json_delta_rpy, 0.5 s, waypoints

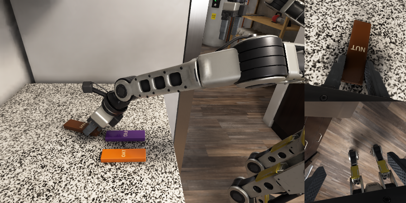R 402 37 241, 0 0 -100, 0 -100 0, 110. L 533 639 21, 58 27 -77, 41 -91 -1, 35. Camera 78 877 416, 56 -64 -52, -74 -67 3

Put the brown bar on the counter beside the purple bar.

{"right": {"position": {"x": -0.1, "y": -0.1, "z": 0.1}}, "left": {"position": {"x": -0.2, "y": 0.5, "z": 40.6}, "rotation": {"roll": 0.0, "pitch": -0.1, "yaw": 0.0}, "grip": 0.00}}
